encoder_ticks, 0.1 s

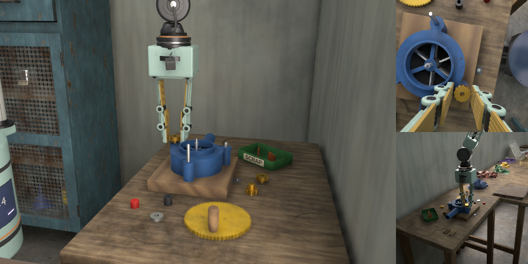R joints -17 25 124 0 31 105, 598 172 107, 0 0 -100, -100 -4 0, 36. Torso joints 30. Base. Camera 877 -734 407, -22 93 -30, 97 23 1
1856,2334,3462,2049,2398,3239,36,30,0,0,2048

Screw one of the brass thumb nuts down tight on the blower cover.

1856,2334,3462,2047,2398,3007,37,30,0,0,2048
